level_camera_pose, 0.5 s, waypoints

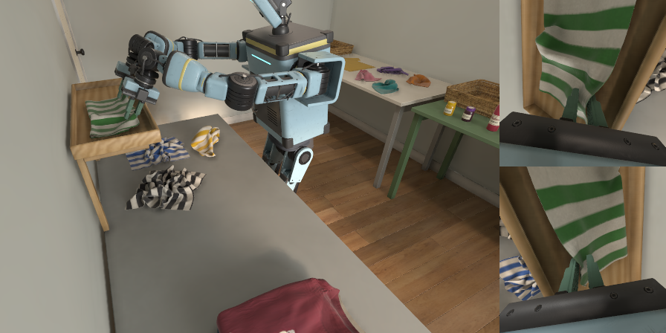R -510 434 1152, -47 86 -22, -76 -52 -38, 16. L -412 433 953, -46 86 -22, 77 51 38, 16. Base. Camera 1611, 0 56 83, 100 0 0
R372608538453586478424448462016 L397608488454586478577551538016 B500500500

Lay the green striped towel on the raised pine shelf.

R377605540463591483418459459016 L402605491464592483582540541016
